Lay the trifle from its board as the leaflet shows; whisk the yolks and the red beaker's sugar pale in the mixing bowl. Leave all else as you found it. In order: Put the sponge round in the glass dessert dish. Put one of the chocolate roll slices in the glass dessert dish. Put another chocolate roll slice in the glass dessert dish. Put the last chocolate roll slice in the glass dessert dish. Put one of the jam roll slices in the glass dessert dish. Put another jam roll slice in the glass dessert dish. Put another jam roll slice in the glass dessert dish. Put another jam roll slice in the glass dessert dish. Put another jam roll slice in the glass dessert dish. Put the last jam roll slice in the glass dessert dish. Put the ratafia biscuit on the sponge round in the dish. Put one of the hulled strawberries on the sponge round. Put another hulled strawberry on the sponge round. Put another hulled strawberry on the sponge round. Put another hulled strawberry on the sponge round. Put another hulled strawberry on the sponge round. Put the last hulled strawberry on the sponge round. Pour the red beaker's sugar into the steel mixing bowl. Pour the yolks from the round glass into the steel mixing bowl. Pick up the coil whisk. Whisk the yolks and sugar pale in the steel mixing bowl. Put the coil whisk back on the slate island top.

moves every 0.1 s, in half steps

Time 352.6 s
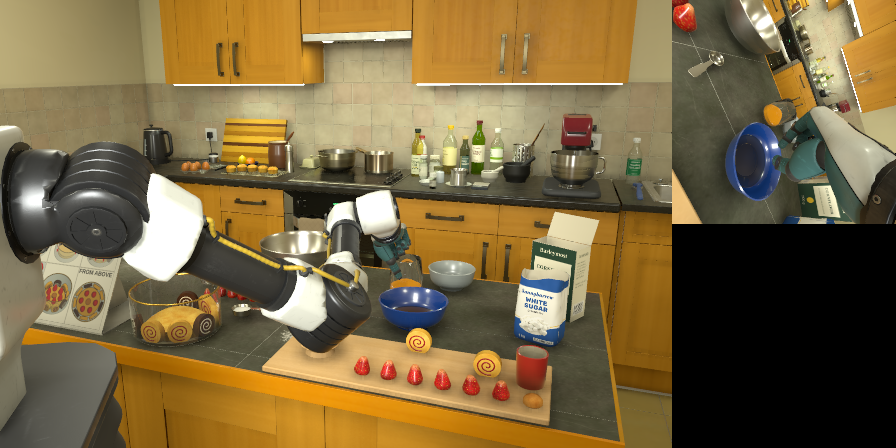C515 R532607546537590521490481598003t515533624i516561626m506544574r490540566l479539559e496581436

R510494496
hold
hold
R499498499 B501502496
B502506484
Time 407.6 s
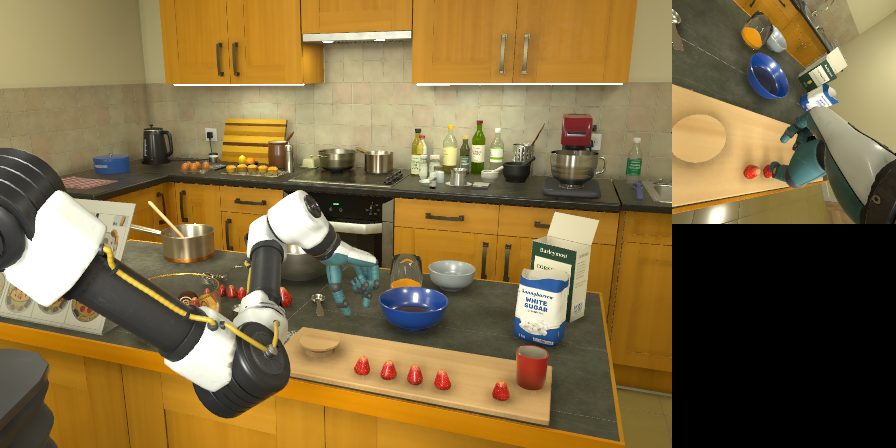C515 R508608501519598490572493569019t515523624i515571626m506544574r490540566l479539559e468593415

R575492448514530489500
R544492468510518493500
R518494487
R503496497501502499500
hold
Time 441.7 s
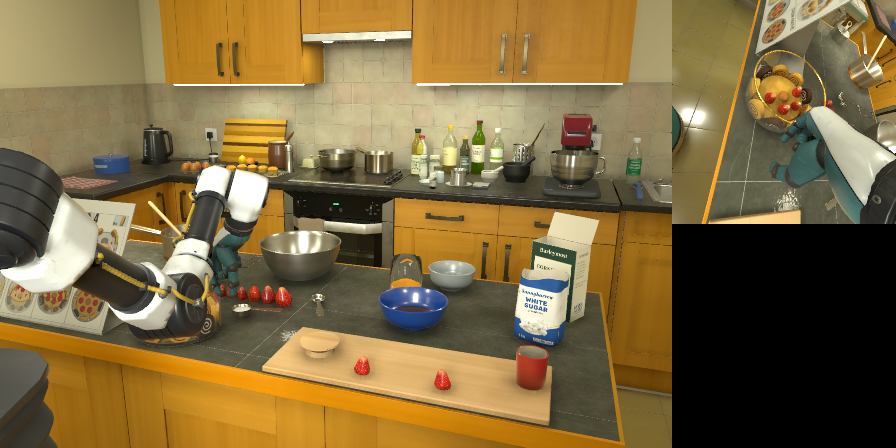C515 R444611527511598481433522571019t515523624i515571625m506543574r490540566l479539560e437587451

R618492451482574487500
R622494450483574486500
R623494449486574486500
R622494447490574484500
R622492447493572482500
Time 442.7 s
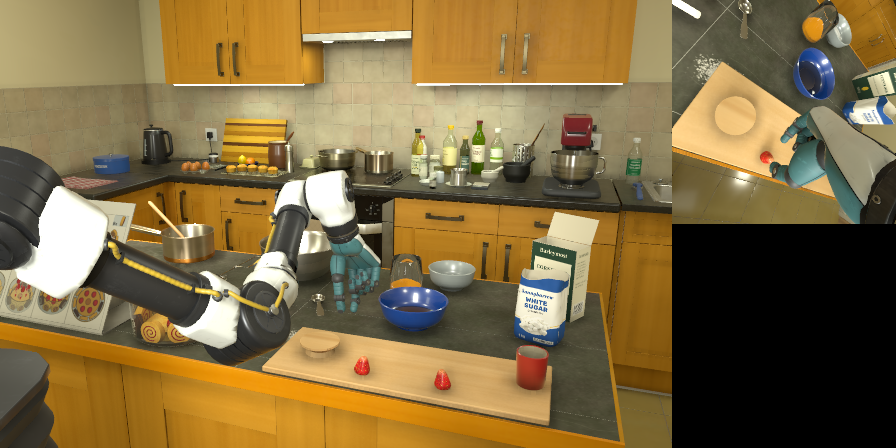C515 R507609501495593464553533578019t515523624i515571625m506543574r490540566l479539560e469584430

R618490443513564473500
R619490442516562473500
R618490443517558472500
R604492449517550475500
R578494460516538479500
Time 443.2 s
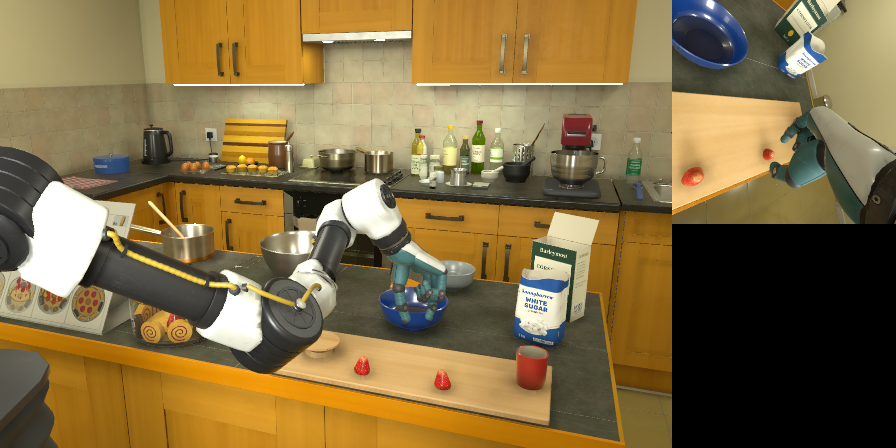C515 R537608489501598479590508542019t515523624i515571625m506543574r490540566l479539560e479579418

R550494474511524486500
R520496489506510492500
hold
hold
hold
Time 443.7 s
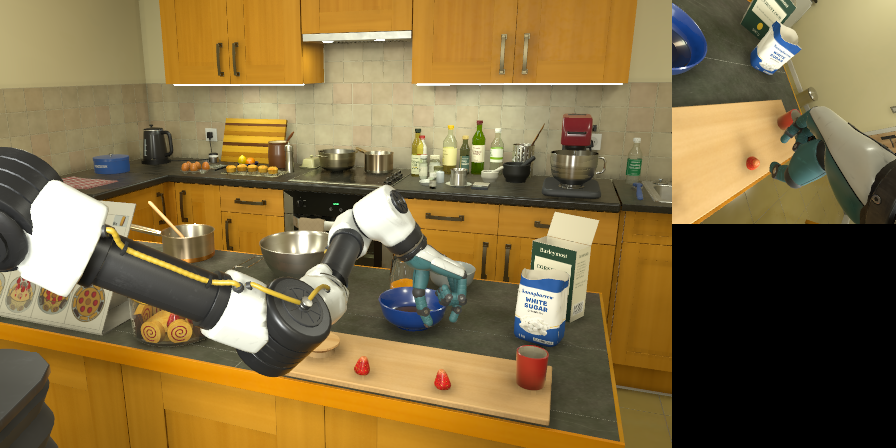C515 R545607486506598484595500532019t515523624i515571625m506543574r490540566l479539560e481578415

R496530493t500494500i500505500
R499564487
R500592483
R502594482
R500580483
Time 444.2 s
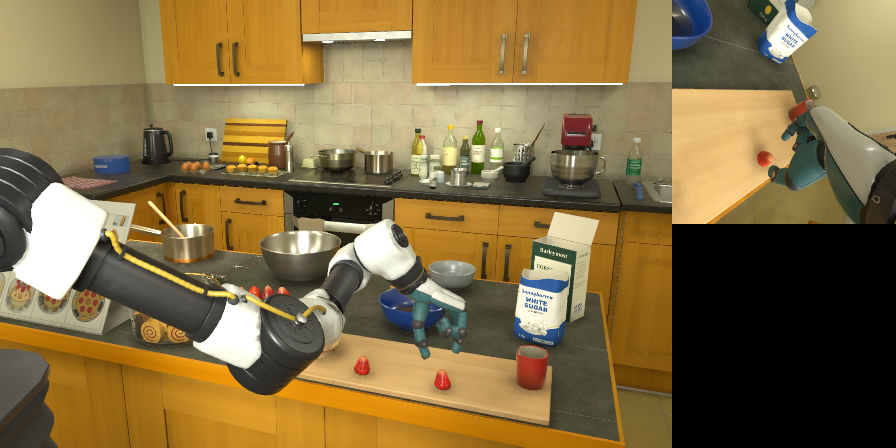C515 R545624483506598483595500533027t515517624i515576625m506543574r490540566l479539560e479584412

R500558489
R500538492
R497524494
R499510496
hold
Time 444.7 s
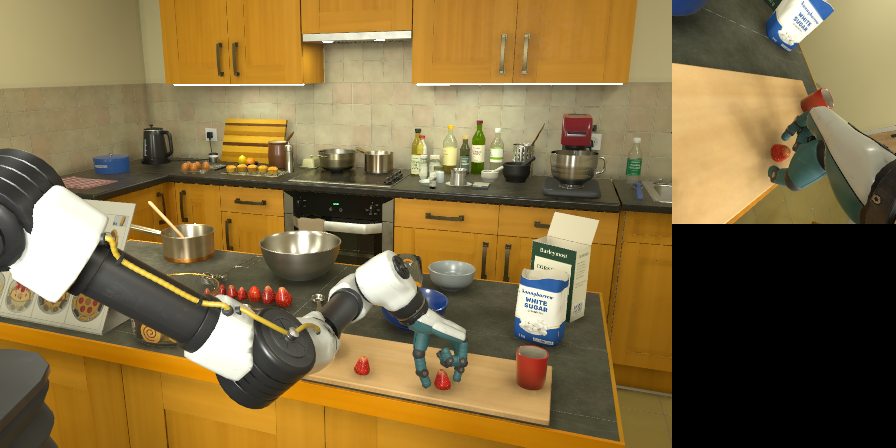C515 R545634481506598483595500533027t515517624i515576625m506543574r490540566l479539560e476587411

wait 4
R497494500
hold
hold
hold
Rt500505500i500495500
hold
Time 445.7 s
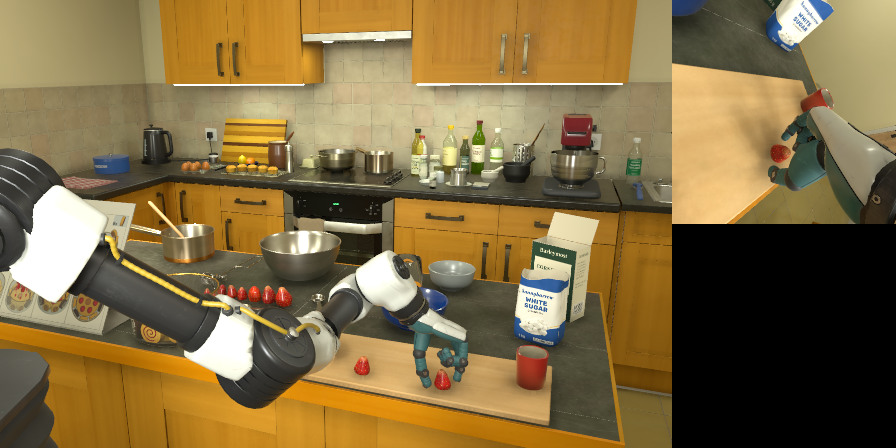C515 R545634481506598484595500533026t515518624i515575625m506543574r490540566l479539560e476587411

Rt500505500i500495500
Rt500504500i500495500
Rt500504500i500495500
Ri500495500
Rt500504500i500495500
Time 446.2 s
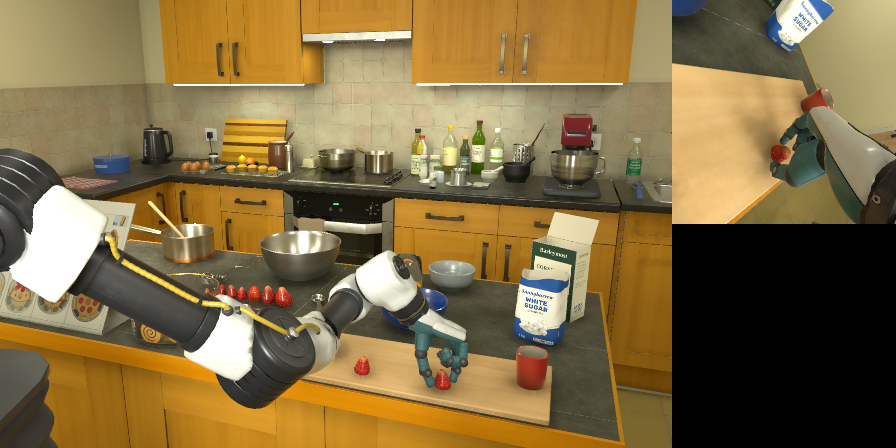C515 R545634481506598484595500533015t515525624i516567625m506543574r490540566l479539560e476587411

Rt500504500i500495500
Ri500495500
Ri500497499
Rt500506498i501493497m500500497r500500497l500501498
Rt500508498i501492497l501500497
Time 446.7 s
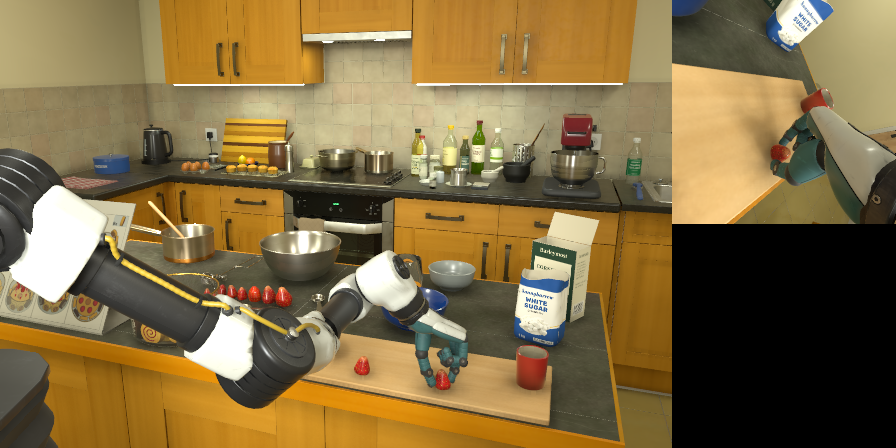C515 R545634481506598484595500533012t515526624i516564625m506543574r490540566l479539559e476587411

R497486500t501510498i501491498m500500497r500500497l501500497
R496466504m500500497r500500497l501501497
R482442513499496501500t501509498i501492498m500500497r500500497l501500497
R459424524497488506500m500500497r500500497l500500498
R432422536493478510500m500500497r500501497l500500498
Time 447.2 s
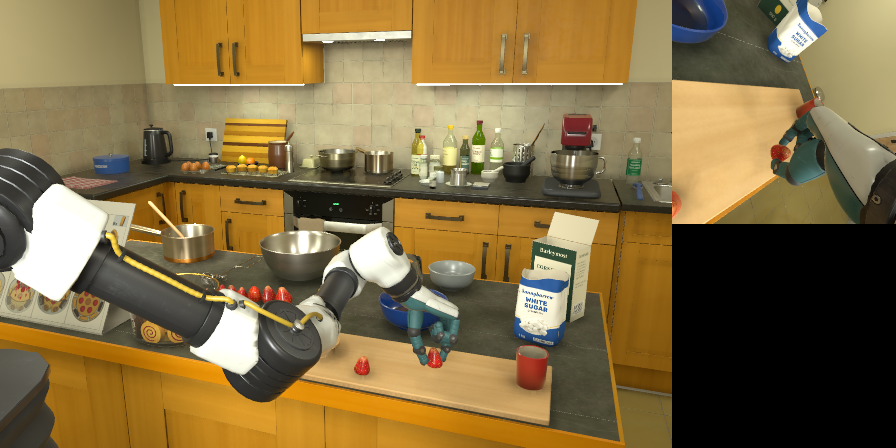C515 R540623485504598483593502538011t515528624i516563625m506544568r490540560l479539554e478584411

R408436546491470514500
R389456553490462515500m500500497r500501497l500501498
R384466553491458517500
R381470553493456515500m500500497r500501498l500501498
R381472553493456515500
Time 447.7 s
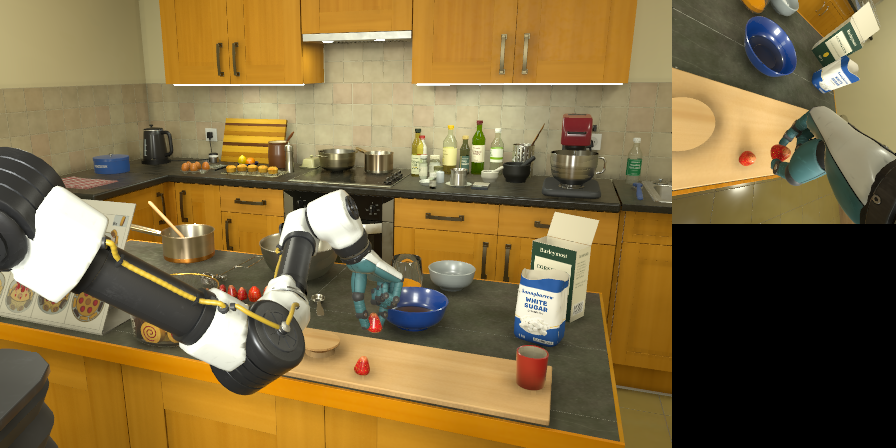C515 R513613497500597476574517566011t515528624i516563625m506544564r490541557l478541551e473587419

R379476554494456514500
R379476554496454513500m500501499r500501499l500501500
R379478551499454510500
R379480551501454510500
R378482553503452509500
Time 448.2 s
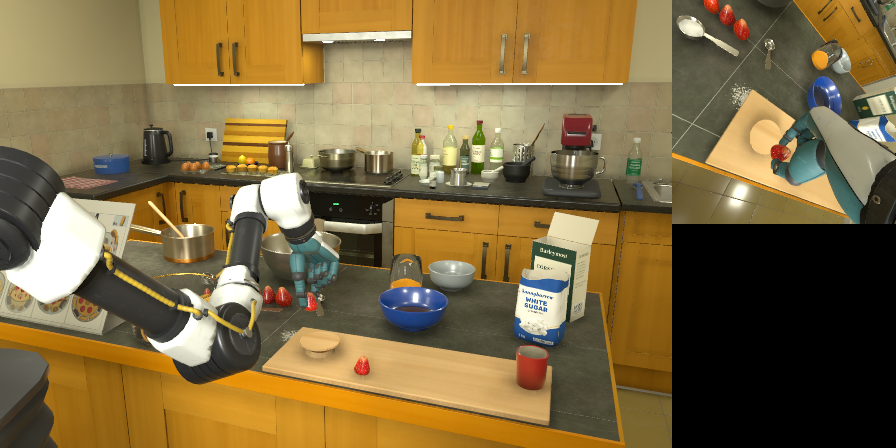C515 R485609510500596473544524587011t515528624i516563625m506545563r490542556l478542551e457593433

R379482551503452509500
R381482550504452507500
R378484550506452506500
R378488550508452503500
R377490548510452501500
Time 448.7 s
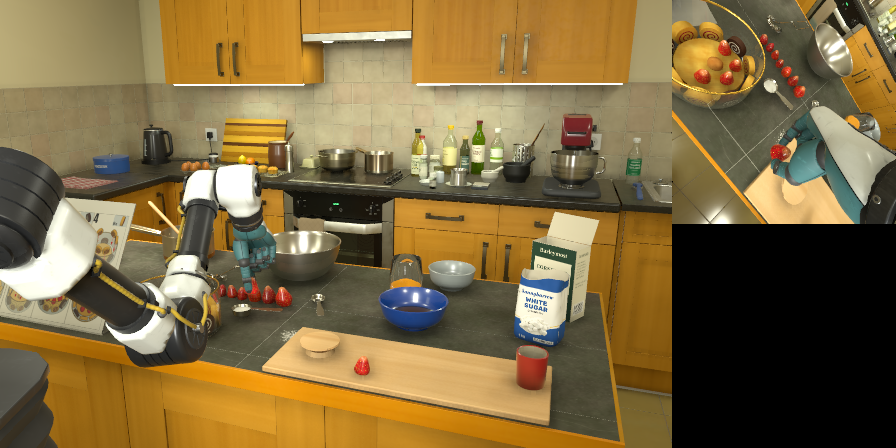C515 R455606523506598479503521598011t515528624i516563625m506545563r490542556l478542551e436594444

R377490548511450503500
R379490548513450502500
R379492548514450500500
R381496547516452499500
R381500547518454499500
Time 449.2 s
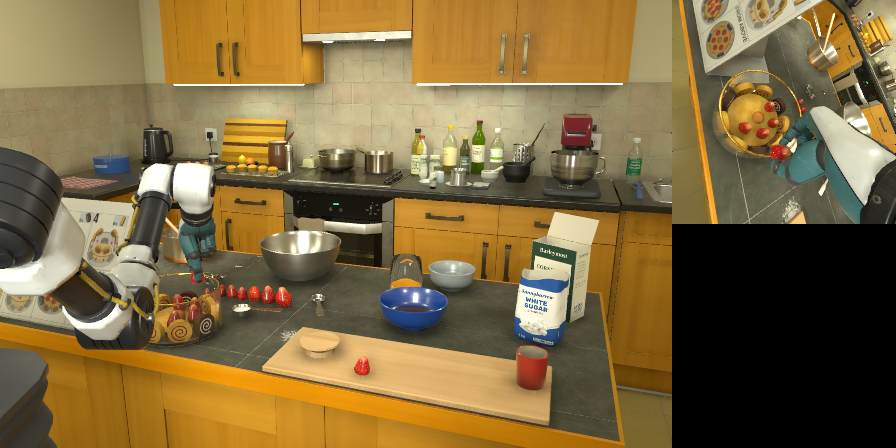C515 R422605538513599495457510590011t515528624i516563625m506545563r490542556l478542551e416591451

R379502546520454497500
R395504539518458499500
R418508530516468499500
R450508518510480499500
R479502507
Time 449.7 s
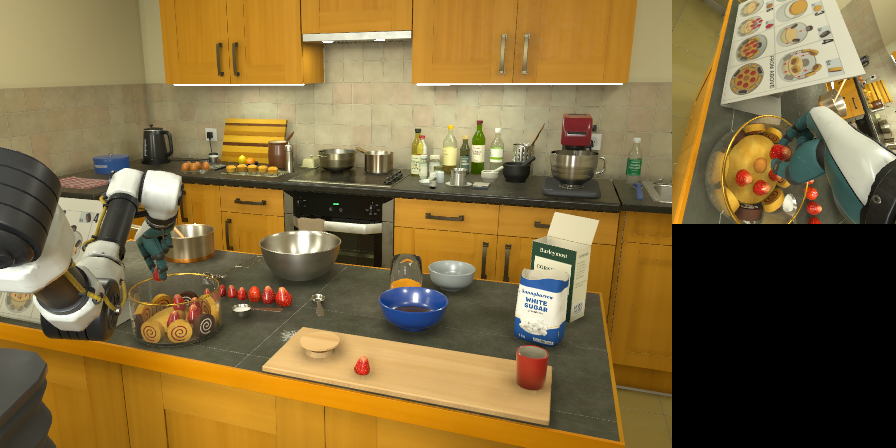C515 R402607546513599511434501575011t515528624i516563625m506545563r490542556l478542551e403588453

hold
hold
hold
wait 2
R499498496
hold
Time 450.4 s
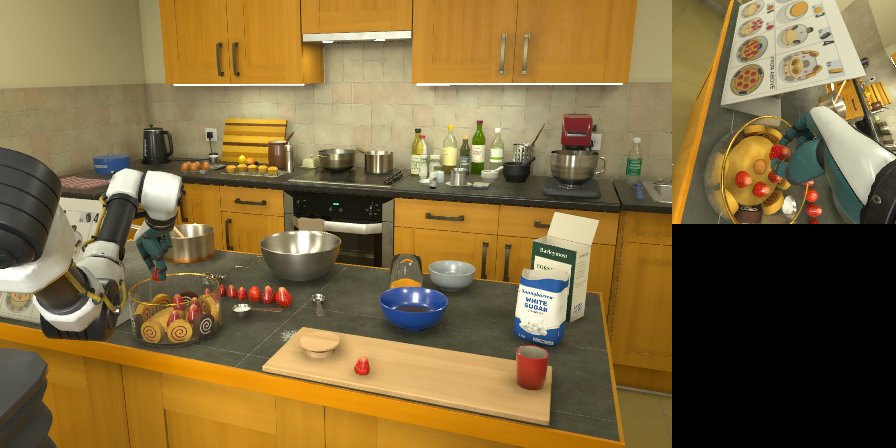C515 R401607546513598511433500574011t515528624i516563625m506545563r490542556l478542551e403588453

hold
hold
R492534494
R487570490
R486586489
R489574491
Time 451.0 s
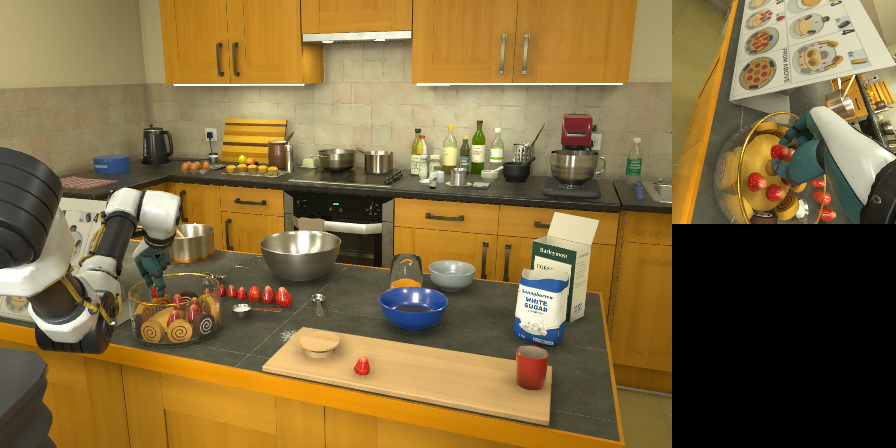C515 R400619545513599511433501575011t515528624i516563625m506545563r490542556l478542551e402592449

R493558493
R496544496
R497526497
R497518497
hold
